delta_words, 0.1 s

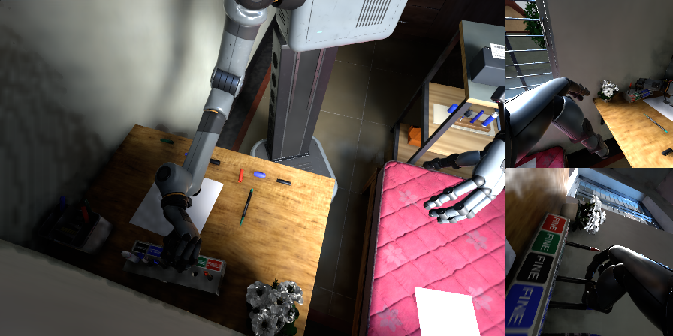R -194 646 116, -36 27 -89, 84 -33 -44, 0, tips 17 35 108, 25 54 109, 6 44 68, -13 41 60. L 357 489 245, -63 77 7, 33 18 92, 96, tips 17 13 122, 29 -106 123, 6 -107 125, -18 -107 121. Base. Camera 754, -1 86 51, 100 1 0

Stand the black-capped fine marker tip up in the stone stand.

R right 1 down 7 tipaway 0 open 1t500502499i500497499m500500500r500500500 L right 0 tipaway 0 B500500500
